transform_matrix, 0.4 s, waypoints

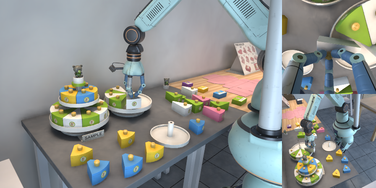R 435 237 132, -1 0 -100, 50 -87 0, 12, tips 0 -14 146, 12 7 145, -11 7 145. Base. Camera -232 819 455, 68 -65 -34, -67 -74 5
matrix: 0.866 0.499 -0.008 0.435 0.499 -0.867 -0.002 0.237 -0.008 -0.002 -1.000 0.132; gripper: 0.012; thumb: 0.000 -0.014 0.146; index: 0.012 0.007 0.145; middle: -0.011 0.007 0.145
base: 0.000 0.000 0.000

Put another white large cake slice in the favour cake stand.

matrix: 0.946 0.325 -0.008 0.456 0.325 -0.946 0.002 0.230 -0.007 -0.004 -1.000 0.123; gripper: 0.000; thumb: 0.000 -0.005 0.141; index: 0.000 0.000 0.139; middle: 0.000 -0.001 0.139
